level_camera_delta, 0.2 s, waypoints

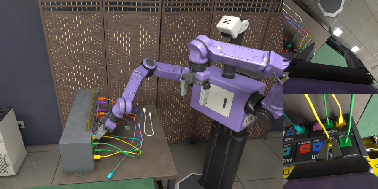R -210 674 858, -63 77 -7, 11 0 -99, 16. L 221 410 780, -1 100 0, 59 0 -81, 94. Camera 821, 1 46 89, 100 -1 0

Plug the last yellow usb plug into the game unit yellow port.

R490504500500500501484 L494502498500500499500
